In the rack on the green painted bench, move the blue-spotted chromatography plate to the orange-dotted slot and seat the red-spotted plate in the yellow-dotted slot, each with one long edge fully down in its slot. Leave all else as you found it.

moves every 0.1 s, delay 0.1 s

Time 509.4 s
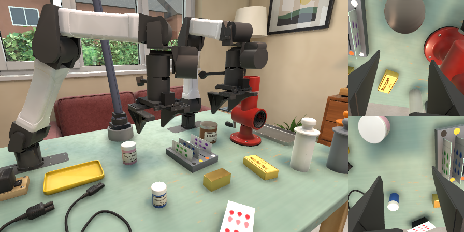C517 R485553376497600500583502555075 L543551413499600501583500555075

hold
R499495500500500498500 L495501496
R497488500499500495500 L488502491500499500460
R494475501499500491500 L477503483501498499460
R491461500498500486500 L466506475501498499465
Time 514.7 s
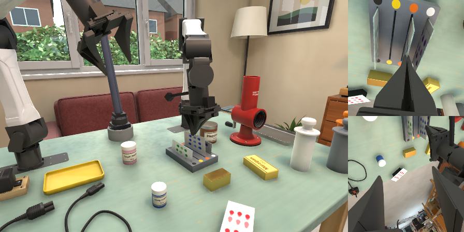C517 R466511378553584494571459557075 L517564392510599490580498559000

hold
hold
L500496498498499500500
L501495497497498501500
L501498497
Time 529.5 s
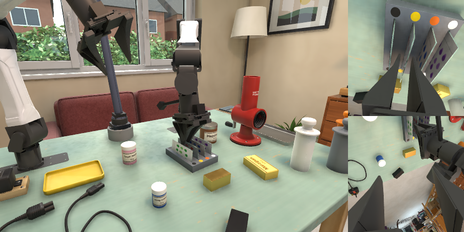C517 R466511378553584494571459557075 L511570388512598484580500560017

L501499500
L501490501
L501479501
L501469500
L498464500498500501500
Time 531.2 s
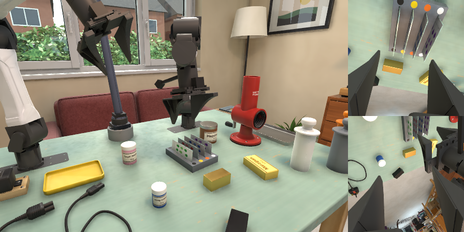C517 R466511378553584494571459557075 L510552390511598484580500560075

hold
hold
hold
hold
hold
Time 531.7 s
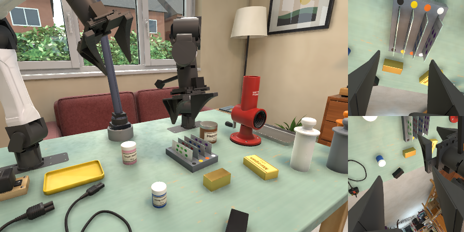C517 R466511378553584494571459557075 L510552390511598484580500560075

done
